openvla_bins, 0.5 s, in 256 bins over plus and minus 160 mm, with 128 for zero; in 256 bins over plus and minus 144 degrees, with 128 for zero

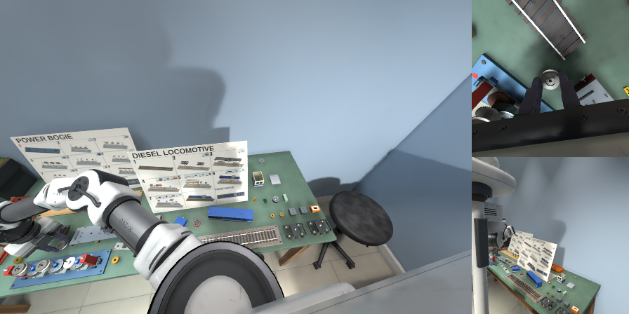R -661 328 590, 0 69 73, 37 -68 64, 28. Base. Camera 674, 0 -68 -73

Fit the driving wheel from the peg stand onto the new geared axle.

128 109 108 128 128 128 1 128 128 128
